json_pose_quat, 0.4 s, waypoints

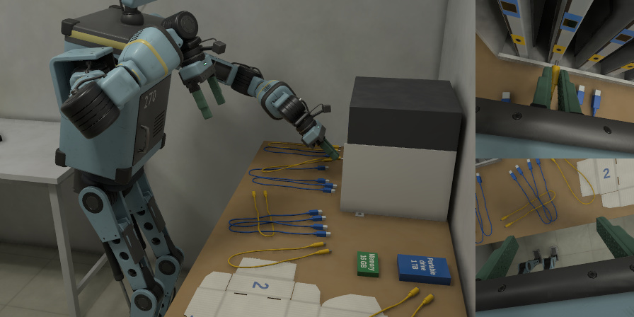R 372 -299 1215, 39 0 -92, 0 -100 0, 110. L 653 120 937, 70 0 -71, 0 -100 0, 10. Base. Camera 750 -1577 1632, -22 89 -39, 97 24 -2
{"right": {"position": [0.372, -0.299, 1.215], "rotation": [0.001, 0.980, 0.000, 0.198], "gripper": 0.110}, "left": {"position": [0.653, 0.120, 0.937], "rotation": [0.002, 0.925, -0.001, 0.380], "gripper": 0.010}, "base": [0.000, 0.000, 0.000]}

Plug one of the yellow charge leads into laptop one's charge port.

{"right": {"position": [0.372, -0.300, 1.215]}, "left": {"position": [0.672, 0.121, 0.939], "gripper": 0.000}}
